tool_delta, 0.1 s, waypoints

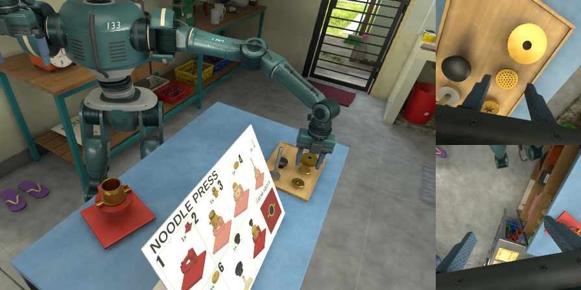R -499 313 733, 0 100 0, 100 0 5, 110. L 348 613 720, 0 100 0, 97 0 -25, 56. Base. Camera 662, 4 61 79, 100 -7 0

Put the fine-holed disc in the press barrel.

L498498511500500500500 B500500500
